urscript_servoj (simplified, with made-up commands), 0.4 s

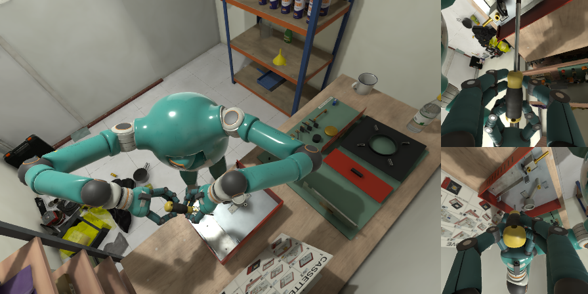R joints 137 72 -81 109 -43 60 65, 419 -7 271, 0 64 -77, -100 -1 -1, 22, tips 0 -21 145, 12 16 146, -12 19 146. L joints 101 71 -42 116 -59 68 73, 418 35 231, -1 -72 -70, 100 -1 0, 19, tips 0 19 145, 12 -17 147, -12 -17 147. Torso joints 410. Base. Camera 677 220 972, -55 -6 -83, 8 99 -13
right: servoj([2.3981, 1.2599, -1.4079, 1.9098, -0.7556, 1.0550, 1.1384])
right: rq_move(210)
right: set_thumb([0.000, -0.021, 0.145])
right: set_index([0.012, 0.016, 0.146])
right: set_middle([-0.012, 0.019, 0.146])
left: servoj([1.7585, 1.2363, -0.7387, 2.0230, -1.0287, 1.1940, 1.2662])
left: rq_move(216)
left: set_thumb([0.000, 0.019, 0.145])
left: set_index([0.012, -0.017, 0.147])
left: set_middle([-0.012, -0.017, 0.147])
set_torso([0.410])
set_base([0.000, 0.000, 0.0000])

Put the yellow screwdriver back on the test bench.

right: servoj([2.3981, 1.2605, -1.4079, 1.9103, -0.7563, 1.0539, 1.1392])
right: rq_move(204)
right: set_thumb([0.000, -0.024, 0.145])
right: set_index([0.012, 0.019, 0.146])
right: set_middle([-0.012, 0.022, 0.146])
left: servoj([1.7583, 1.2365, -0.7384, 2.0238, -1.0284, 1.1937, 1.2671])
left: rq_move(248)
left: set_thumb([0.000, -0.012, 0.129])
left: set_index([0.012, 0.007, 0.136])
left: set_middle([-0.012, 0.006, 0.135])
set_base([0.000, 0.000, 0.0001])
